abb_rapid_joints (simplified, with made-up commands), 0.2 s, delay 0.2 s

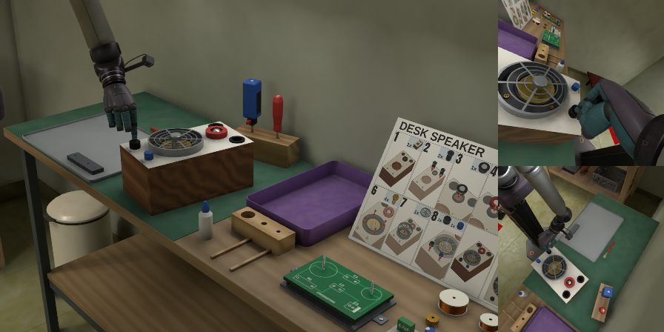R joints 7 52 7 108 117 -62 -13, 424 -156 162, 0 -22 -98, -41 -89 20, 0, tips 21 44 80, 17 47 124, 6 44 74, -10 41 66, -23 39 60. Torso joints 886. Base. Camera -424 -1495 821, 62 66 -43, 73 -68 1
MoveAbsJ [6.9,51.7,7.5,108.3,117.1,-61.9,-13.1], v10, fine, tool0;
g_MoveTo 0.0;
Set_thumb [21.2,44.0,80.4];
Set_index [17.4,46.8,124.2];
Set_middle [6.1,43.7,74.4];
Set_ring [-9.8,40.5,66.5];
Set_little [-22.6,38.9,59.5];
Set_torso [886.1];
Set_base [0.0,0.0,0.0];

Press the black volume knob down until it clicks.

MoveAbsJ [6.7,47.3,7.4,112.5,116.0,-59.8,-9.9], v100, fine, tool0;
Set_thumb [22.0,43.7,80.8];
Set_index [16.3,51.9,125.1];
Set_middle [6.1,43.1,74.4];
Set_ring [-9.7,40.4,66.7];
Set_base [-0.1,0.0,0.0];
